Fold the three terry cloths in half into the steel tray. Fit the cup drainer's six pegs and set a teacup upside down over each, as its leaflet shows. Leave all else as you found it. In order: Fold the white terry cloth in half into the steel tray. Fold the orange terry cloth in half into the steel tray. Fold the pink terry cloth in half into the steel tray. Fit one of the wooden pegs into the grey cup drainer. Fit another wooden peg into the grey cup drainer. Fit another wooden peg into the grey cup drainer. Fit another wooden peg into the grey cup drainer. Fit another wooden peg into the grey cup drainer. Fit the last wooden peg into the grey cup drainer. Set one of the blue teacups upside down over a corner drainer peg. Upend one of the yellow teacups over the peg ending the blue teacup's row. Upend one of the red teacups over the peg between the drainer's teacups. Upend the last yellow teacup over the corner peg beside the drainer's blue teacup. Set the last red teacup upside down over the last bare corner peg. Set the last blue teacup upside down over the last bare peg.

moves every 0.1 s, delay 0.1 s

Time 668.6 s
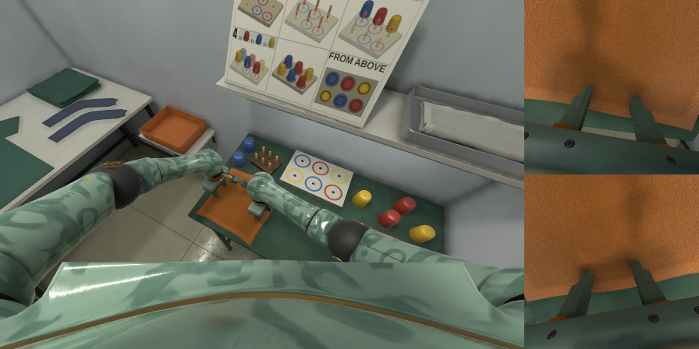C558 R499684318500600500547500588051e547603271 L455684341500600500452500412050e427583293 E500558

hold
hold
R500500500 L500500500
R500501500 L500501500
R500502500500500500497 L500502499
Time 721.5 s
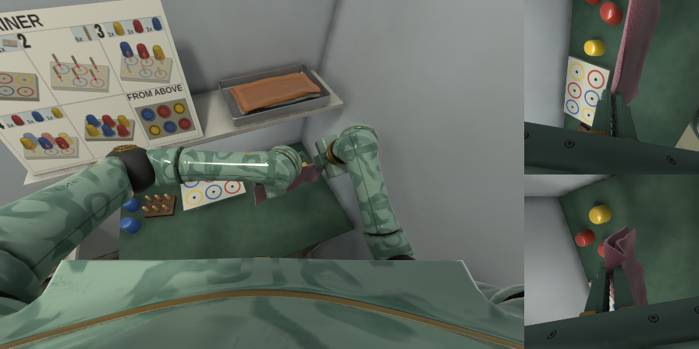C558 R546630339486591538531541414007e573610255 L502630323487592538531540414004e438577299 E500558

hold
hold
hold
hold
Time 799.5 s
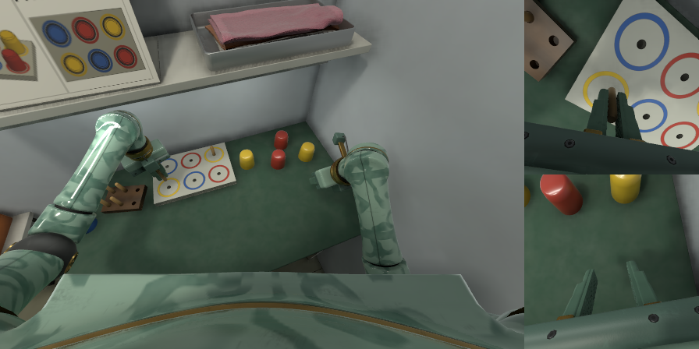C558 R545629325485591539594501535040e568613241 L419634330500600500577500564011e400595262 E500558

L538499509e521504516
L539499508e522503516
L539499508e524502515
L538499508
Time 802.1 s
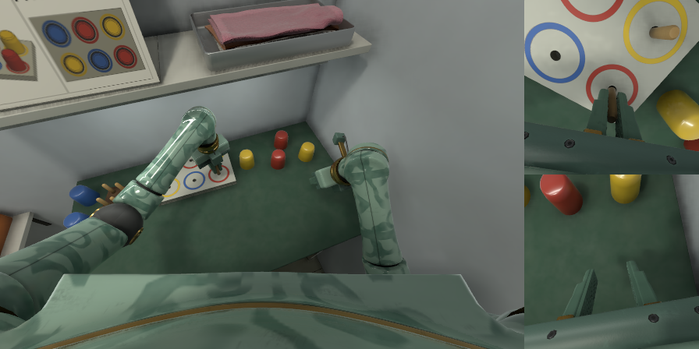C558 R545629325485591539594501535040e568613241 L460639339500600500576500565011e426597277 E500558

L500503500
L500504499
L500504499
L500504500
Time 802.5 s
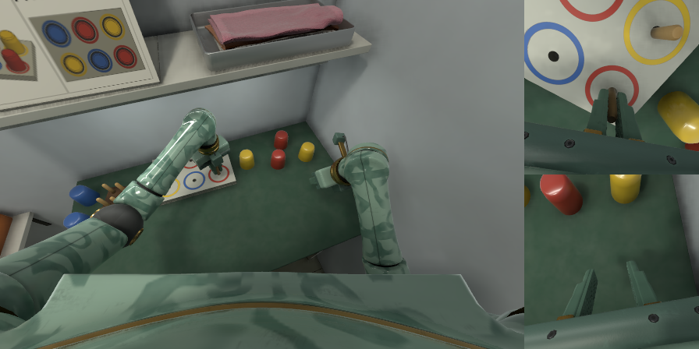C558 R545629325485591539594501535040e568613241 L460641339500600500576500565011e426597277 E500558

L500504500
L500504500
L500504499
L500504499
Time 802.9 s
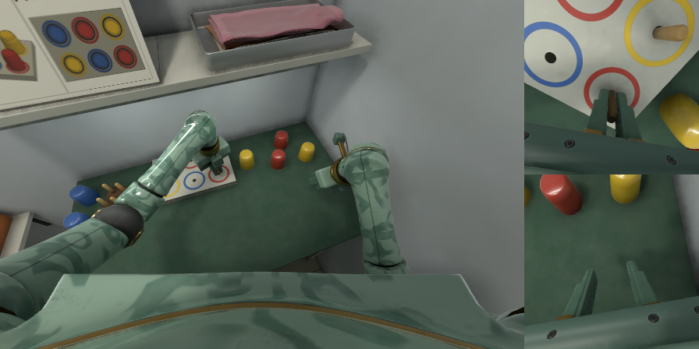C558 R545629325485591539594501535040e568613241 L460643340500600500576500565011e426597277 E500558

L500504500
L500504500
L500504500
hold
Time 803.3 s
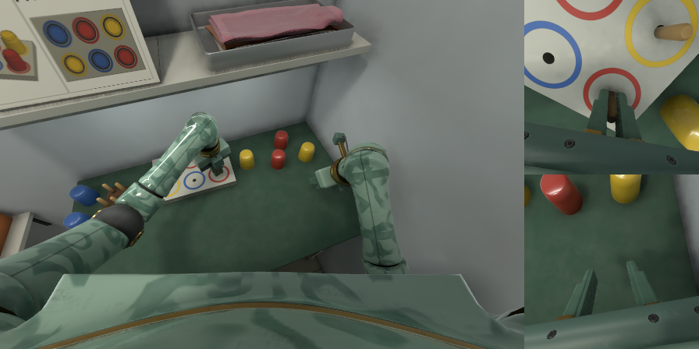C558 R545629325485591539594501535040e568613242 L460644340500600500576500565011e426597277 E500558

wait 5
L500503499
hold
hold
hold
L500500500
L500500500499500500517
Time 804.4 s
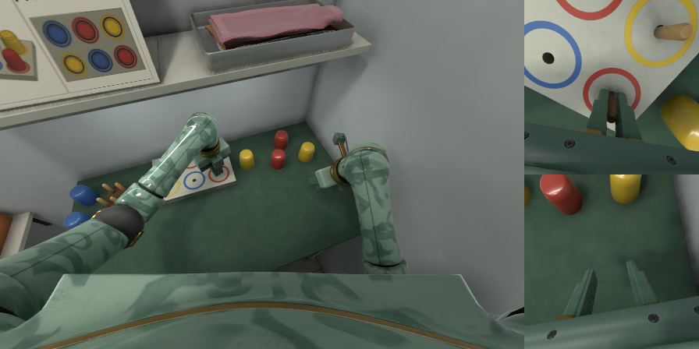C558 R545629325485591539594501535040e568613241 L460644340500600500576500565011e426597277 E500558

hold
hold
hold
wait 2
L500497499
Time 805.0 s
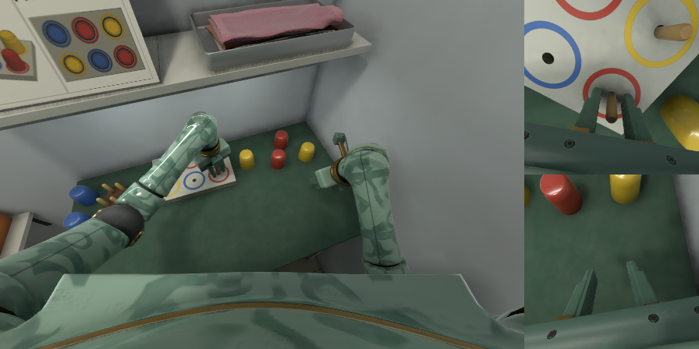C558 R545629325485591539594501535040e568613241 L460644340500600500576500565028e426597277 E500558

L500493499
L500488500
L500484500
L500482499
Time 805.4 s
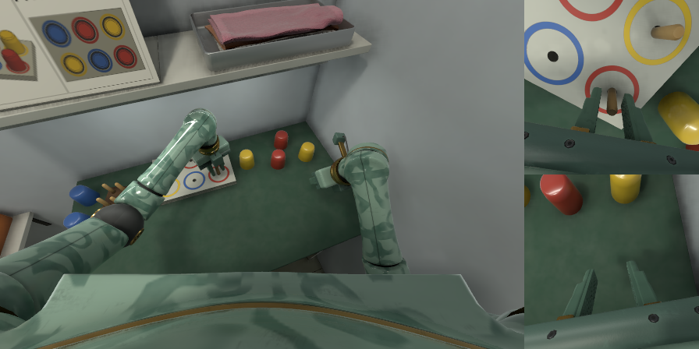C558 R545629325485591539594501535040e568613241 L460640340500600500576500565028e426597277 E500558

L499481499
L494483498
L488487495
L478492491
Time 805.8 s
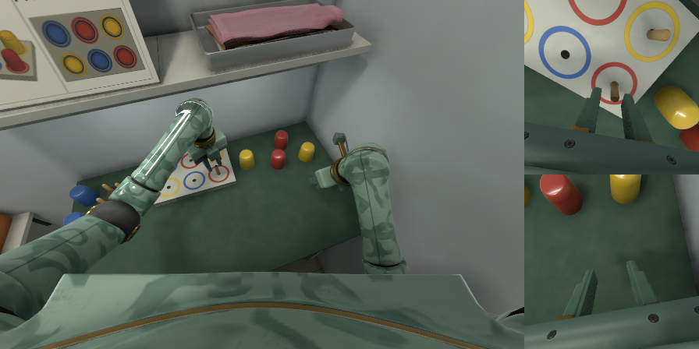C558 R545629325485591539594501535040e568613241 L458633339500600500576500564028e424596278 E500558

L469496488
L464498486e465496486
L462500485e462493484
L461501485e466494482
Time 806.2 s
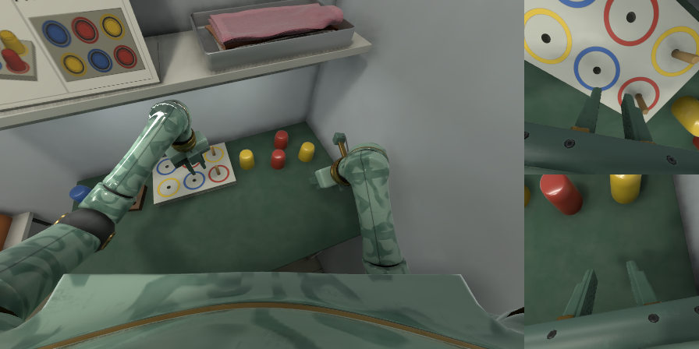C558 R545629325485591539594501535040e568613241 L445631333500600500577500564028e413595274 E500558

L461500485e471496479
L461500485e474497478
L461500485e476496477
L461500485e477495477
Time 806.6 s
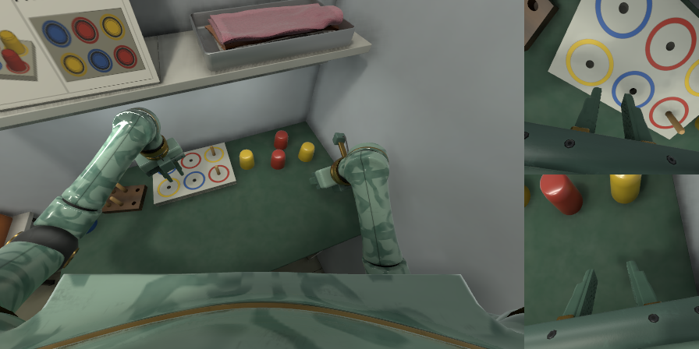C558 R545629325485591539594501535040e568613241 L428631327500600500577500564028e399593264 E500558

L461500485500499500500e478494477
L461501485e480493476
L461500484e482492477
L461500484e483492477
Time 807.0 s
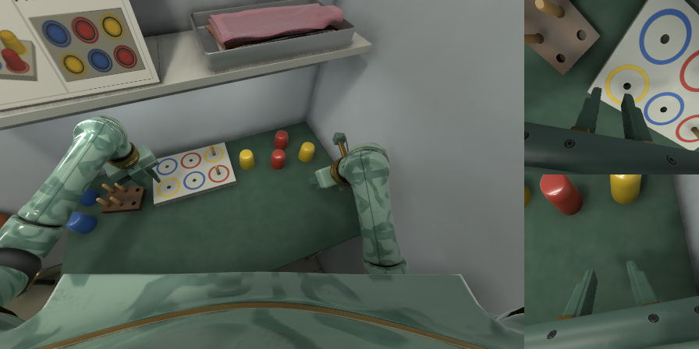C558 R545629325485591539594501535040e568613241 L411631320500600500576499565028e390591254 E500558

L461500485e484492478
L461500485e486492479
L462501485e489492479
L466503486e493495482
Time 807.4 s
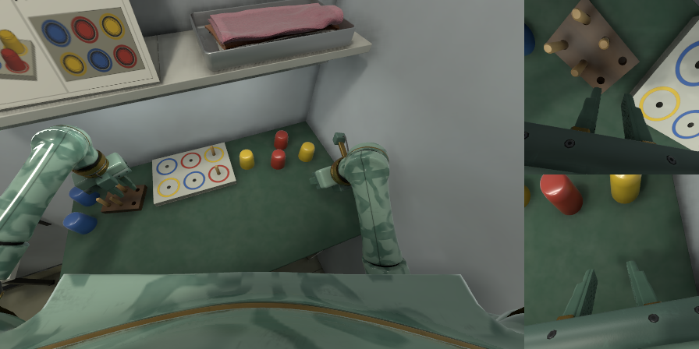C558 R545629325485591539594501535040e568613241 L394631313500600500576499565028e383587244 E500558

L474505489e497498487
L483508493e500502492
L491511496
L497514498
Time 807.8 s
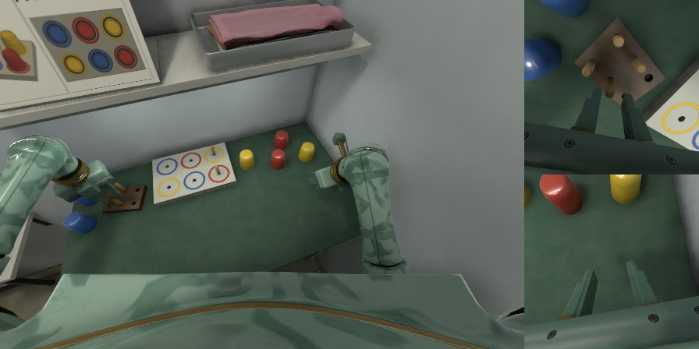C558 R545629325485591539594501535040e568613241 L384634310501600500576499565028e381586238 E500558

L500515499
L500515500500500501500
L501514500
L501511500
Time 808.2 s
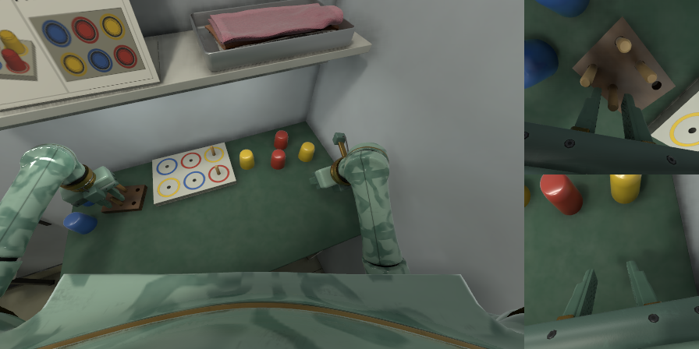C558 R545629325485591539594501535040e568613241 L383640309500600500576500565028e384589237 E500558

L500508500
L500504500
hold
hold
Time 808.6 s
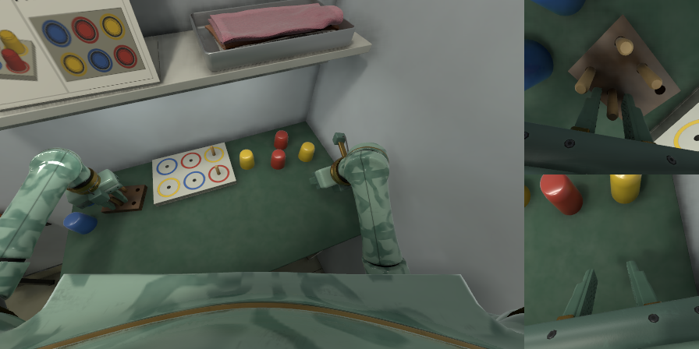C558 R545629325485591539594501535040e568613241 L384643309500600500576500565028e385591237 E500558

L500500499500500500472
hold
hold
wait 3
L500496500
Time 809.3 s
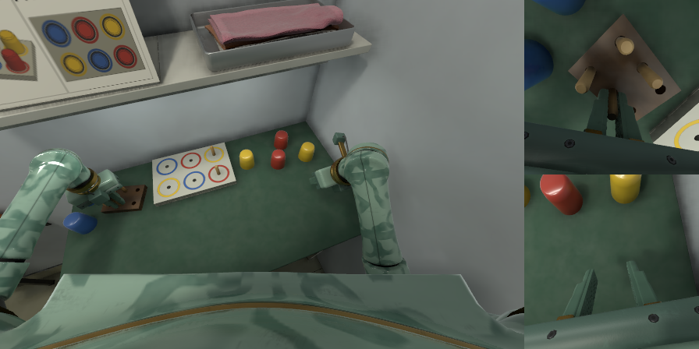C558 R545629325485591539594501535040e568613241 L384643309500600500576500565011e385591237 E500558

L500493500e500500501
L500489500
L500486500
L500485500
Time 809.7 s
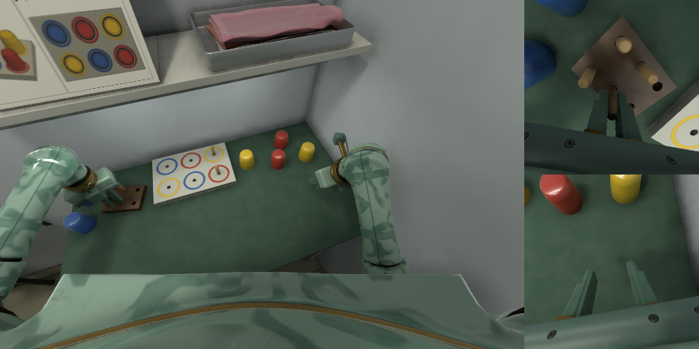C558 R545629325485591539594501535040e568613241 L383640309500600500576500565011e385590237 E500558

L502486502
L508489507
L514492512
L522495520
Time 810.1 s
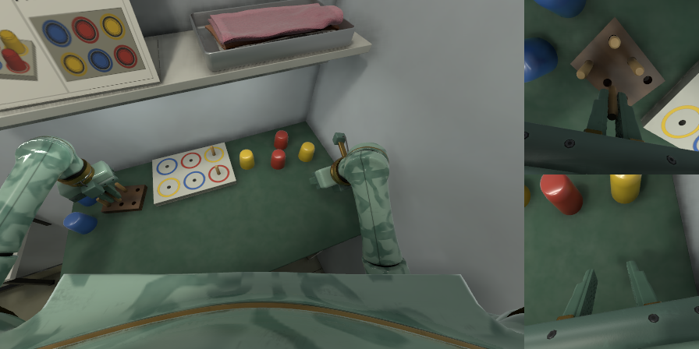C558 R545629325485591539594501535040e568613241 L386635312500600500576500565011e383587239 E500558

L528498526
L530499528e517509530
L531499527e520509529
L531499527e521506529
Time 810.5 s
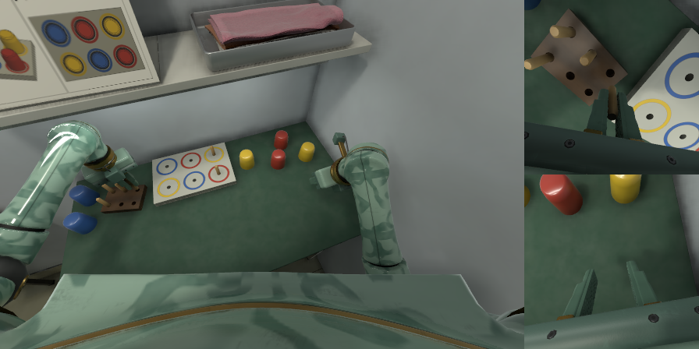C558 R545629325485591539594501535040e568613241 L397634322500600500576500565011e387589250 E500558

L530498527e521504529
L531499527
L531499528
L530499528
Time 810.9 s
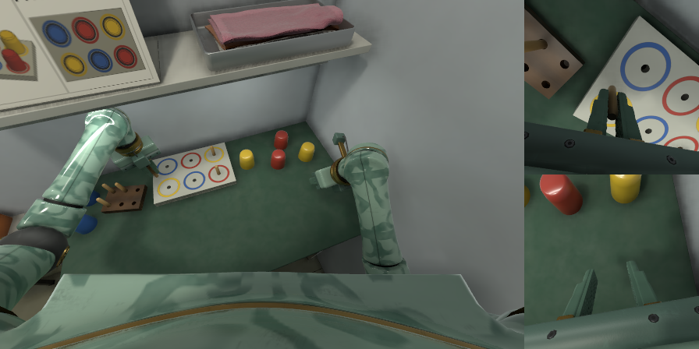C558 R545629325485591539594501535040e568613241 L411634334500600499576501565011e396591263 E500558

L530499527
L531499527501501500500
L530499526
L526500523
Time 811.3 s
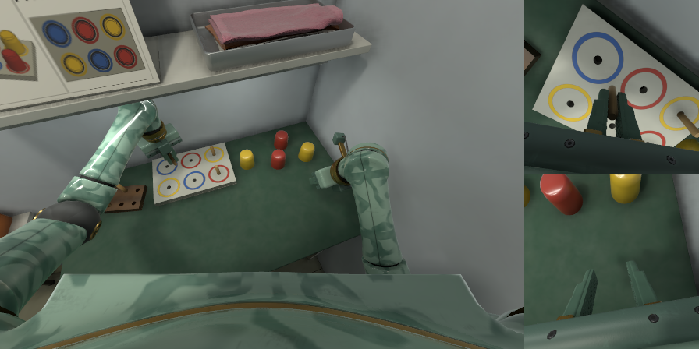C558 R545629325485591539594501535040e568613241 L424634347500600499576500565011e407590276 E500558

L520502518
L513504511
L507504506
hold
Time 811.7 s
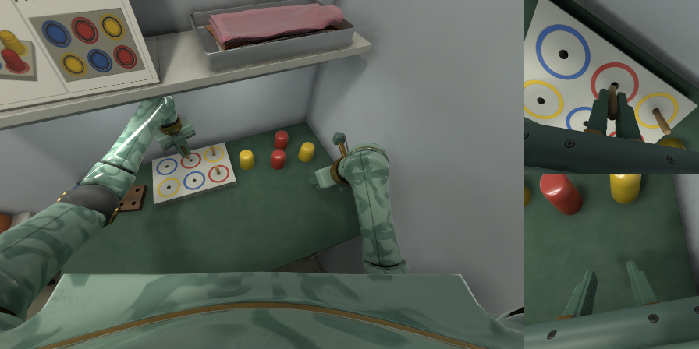C558 R545629325485591539594501535040e568613241 L431635354500600500576500564011e416588283 E500558

hold
L500500499
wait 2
L501501499
L501503499
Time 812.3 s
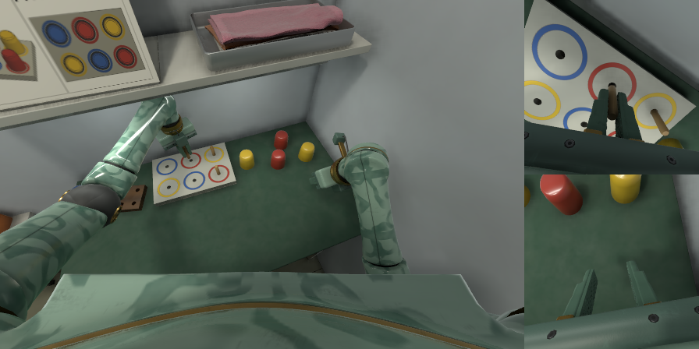C558 R545629325485591539594501535040e568613241 L432636354500600500576500565011e416588284 E500558

L502506499
L502507499
L501505499
L501503499
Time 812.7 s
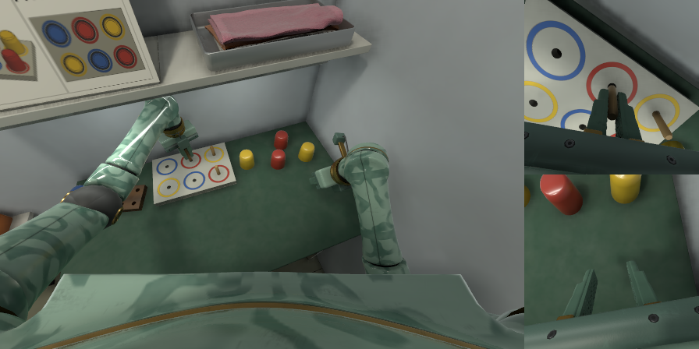C558 R545629325485591539594501535040e568613241 L432638354500600500576500565011e417588283 E500558

L501502500
hold
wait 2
L499500499
L499502499
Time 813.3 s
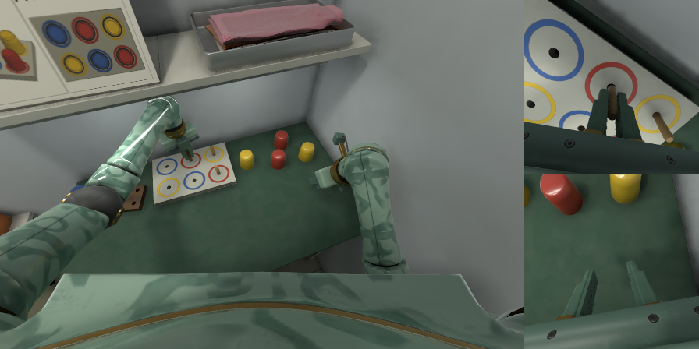C558 R545629325485591539594501535040e568613241 L433639354500600500576500565011e417589283 E500558

L500504500
L501504500
L500504500
L500504499
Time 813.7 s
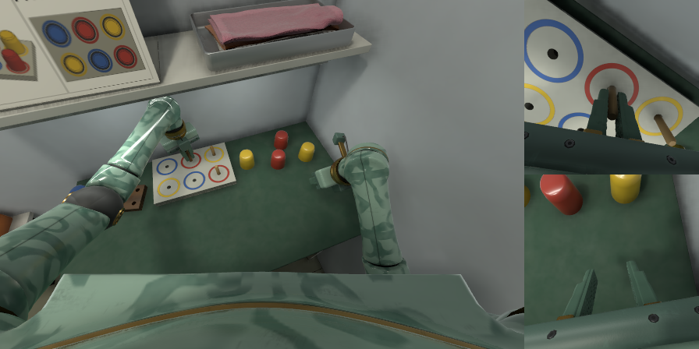C558 R545629325485591539594501535040e568613241 L432641354500600500576500565011e417589283 E500558

L500504499
L500504500
L500504500
L500504500
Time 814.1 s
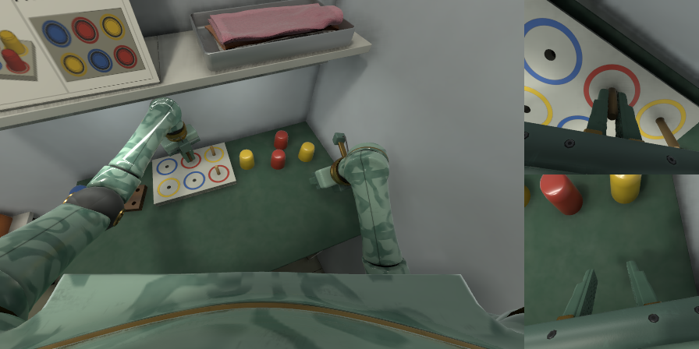C558 R545629325485591539594501535040e568613241 L432643354500600500576500565011e418589283 E500558

L500504499
L500505499
hold
hold
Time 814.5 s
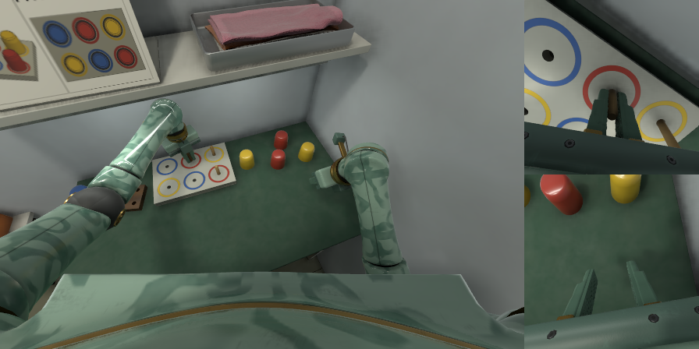C558 R545629325485591539594501535040e568613242 L432644354500600501576500565011e418589283 E500558

L500504499
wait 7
L500500500
L500500499499500500517
hold
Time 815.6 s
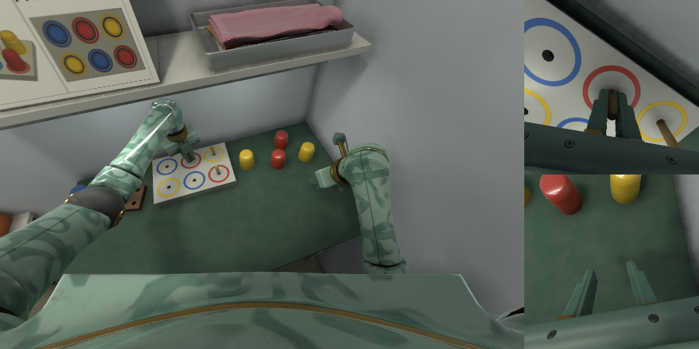C558 R545629325485591539594501535040e568613241 L432643354500600500576500565011e418589283 E500558

hold
hold
L500500500
hold
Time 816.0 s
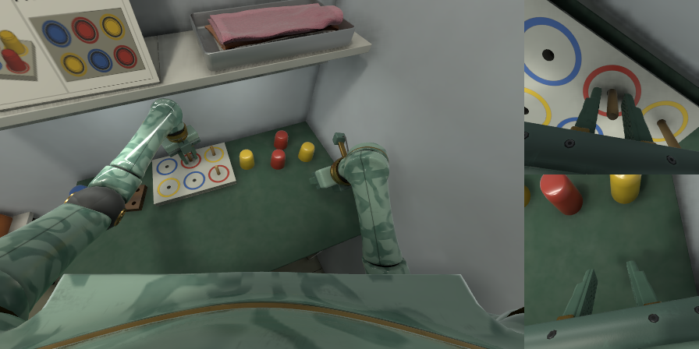C558 R545629325485591539594501535040e568613241 L432644354500600499576500565028e418589283 E500558

hold
hold
L500496500
L500492500
L500488500
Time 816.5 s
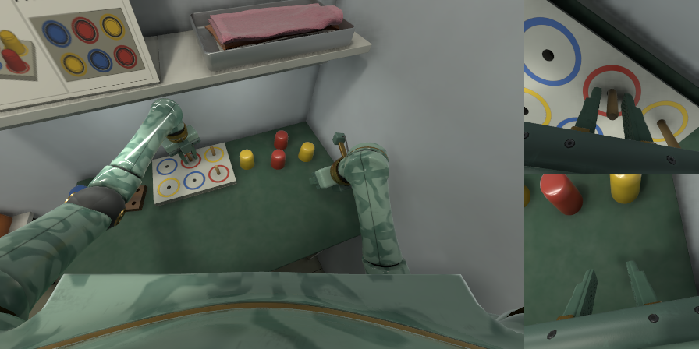C558 R545629325485591539594501535040e568613241 L433643354500600500576500565028e418589283 E500558

L500484499
L500481499
L498480499
L493483496
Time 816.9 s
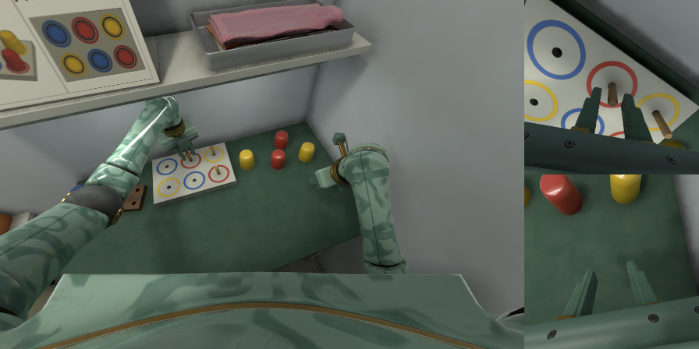C558 R545629325485591539594501535040e568613241 L432637354500600500576500565028e417588284 E500558

L486488491
L476493485
L469497481500500499500
L465500479
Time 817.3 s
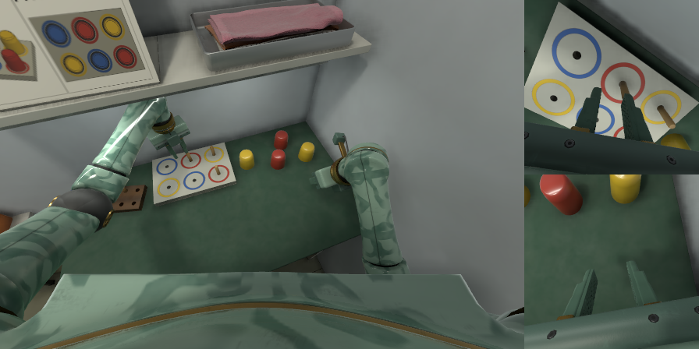C558 R545629325485591539594501535040e568613241 L426631350500600500577500564028e411589280 E500558

L463501477
L463500477
L463500477
L463500477
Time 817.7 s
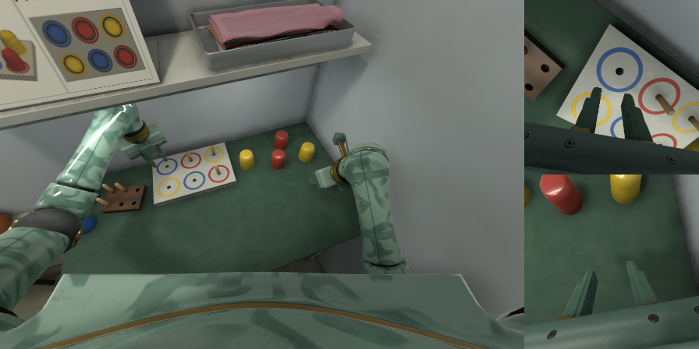C558 R545629325485591539594501535040e568613241 L411631340500600500577499564028e399589270 E500558

L463501478e480498476
L463501478e482497476
L464501478e482495476
L467502479e485495479
